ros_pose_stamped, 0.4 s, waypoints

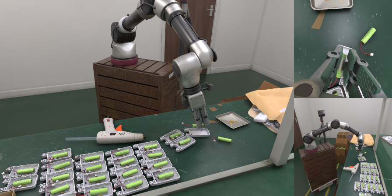R 660 544 62, -18 29 -94, 85 53 0, 13. Camera 1408 685 536, -79 -41 -45, -46 89 0
pose: {position: {x: 0.6603, y: 0.5440, z: 0.0620}, orientation: {x: -0.479, y: -0.860, z: -0.084, w: 0.154}}
gripper: {position: 0.0132}

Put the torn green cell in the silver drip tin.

pose: {position: {x: 0.5474, y: 0.6407, z: 0.0629}, orientation: {x: -0.519, y: -0.836, z: -0.095, w: 0.151}}
gripper: {position: 0.0065}
